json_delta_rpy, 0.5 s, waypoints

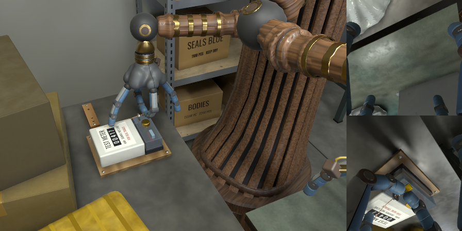R 572 -100 71, 16 14 -98, 29 94 18, 4, tips 0 -12 162, 116 0 177, 0 11 162, -115 0 177. L 645 574 265, 0 0 -100, 0 -100 0, 195, tips 0 110 179, 110 0 179, 0 -110 179, -110 0 179. Camera 1132 573 793, -55 -54 -64, -71 71 1

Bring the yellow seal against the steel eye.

{"right": {"position": {"x": 9.5, "y": -2.2, "z": -0.8}, "rotation": {"roll": 4.7, "pitch": -1.3, "yaw": -0.9}, "grip": 0.00, "thumb": {"thumb_x": 0.0, "thumb_y": 4.1, "thumb_z": -3.7}, "index": {"index_x": -0.7, "index_y": 0.0, "index_z": 0.6}, "middle": {"middle_x": -0.8, "middle_y": -7.8, "middle_z": -5.3}, "ring": {"ring_x": -0.1, "ring_y": 0.0, "ring_z": -0.1}}, "left": {"position": {"x": 0.2, "y": 0.1, "z": -0.2}}}
